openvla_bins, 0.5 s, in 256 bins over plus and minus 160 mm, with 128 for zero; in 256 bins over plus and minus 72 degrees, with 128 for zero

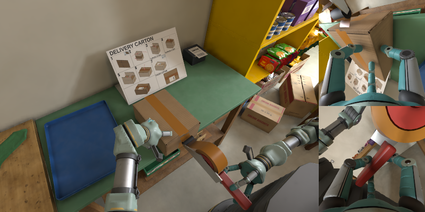R 250 283 585, -85 37 -38, -18 47 86, 47, tips 0 -8 146, 25 27 145, -44 22 146. L 1 112 699, 37 11 92, -46 89 8, 51, tips 0 32 147, 29 -17 146, -29 -18 147. Base. Camera 733, -2 -63 -78

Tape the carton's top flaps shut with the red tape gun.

123 122 129 127 129 128 57 128 128 128 128 128 128 128 128 128 128 128 128 128 128 128 62 128 128 128 128 128 128 129 129 128 128 128 128
